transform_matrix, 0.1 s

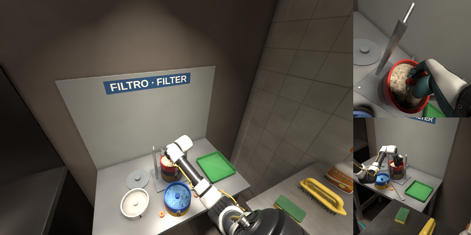R 517 -393 151, -1 0 -100, 98 -17 -1, 16, tips 15 30 124, 24 61 126, 6 62 125, -10 40 62, -21 39 55. Base. Camera 62 -62 790, 66 -54 -52, -63 -78 0
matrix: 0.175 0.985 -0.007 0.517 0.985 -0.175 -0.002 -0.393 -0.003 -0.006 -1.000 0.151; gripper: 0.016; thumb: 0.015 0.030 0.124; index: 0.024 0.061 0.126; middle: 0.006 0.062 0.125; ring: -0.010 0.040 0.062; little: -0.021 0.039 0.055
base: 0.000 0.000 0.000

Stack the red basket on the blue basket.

matrix: 0.183 0.983 -0.002 0.515 0.983 -0.183 0.006 -0.391 0.006 -0.003 -1.000 0.165; gripper: 0.001; thumb: 0.016 0.043 0.121; index: 0.023 0.054 0.124; middle: 0.006 0.056 0.123; ring: -0.010 0.040 0.059; little: -0.021 0.039 0.053
